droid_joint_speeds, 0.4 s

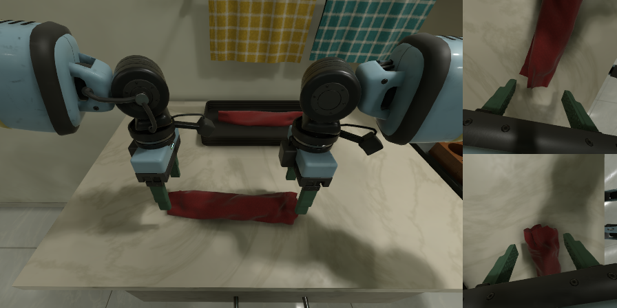R joints 140 34 -102 110 107 -85 -16, 459 -130 869, -10 0 -100, -100 1 10, 76. L joints 148 31 -112 107 -67 77 -21, 468 126 868, -10 0 -100, -100 0 10, 76. Torso joints 300. Base. Head 0 45. Camera 228 0 1203, 71 0 -71, 0 -100 0

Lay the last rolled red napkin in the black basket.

[0.04, 0.05, -0.02, 0.23, -0.20, 0.10, 0.19, 0.31, 0.06, 0.07, -0.02, 0.25, -0.21, -0.14, 0.21, 0.31, 0.000, 0.000, 0.000, 0.000, 0.00, 0.00]
